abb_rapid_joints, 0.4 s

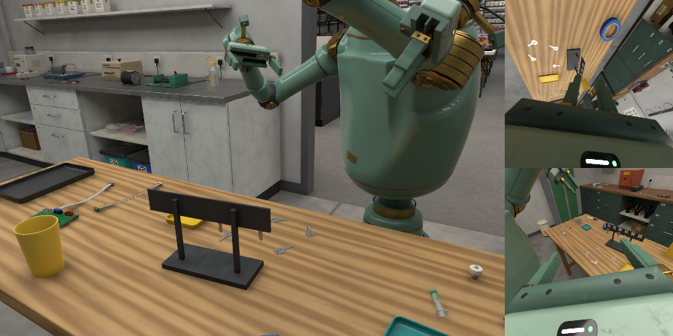R joints 55 32 -26 119 -98 83 -60, 411 -39 327, -5 96 -27, 98 10 18, 110. L joints 128 -18 71 139 -46 -133 63, 313 433 341, 63 5 -77, 53 70 48, 30. Torso joints 317. Camera 646 957 436, -19 -92 -35, -97 22 -4
T_ROB_R: MoveAbsJ [55.3,32.4,-25.6,119.3,-97.7,82.7,-60.5], vmax, fine, tool0;
T_ROB_R: g_MoveTo 110.0;
T_ROB_L: MoveAbsJ [127.7,-17.6,70.6,139.4,-46.3,-132.7,62.7], vmax, fine, tool0;
T_ROB_L: g_MoveTo 29.7;
Set_torso [317.1];

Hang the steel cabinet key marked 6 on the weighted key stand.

T_ROB_L: MoveAbsJ [118.4,-22.1,73.1,135.2,-38.1,-126.9,53.8], vmax, fine, tool0;
T_ROB_L: g_MoveTo 29.8;
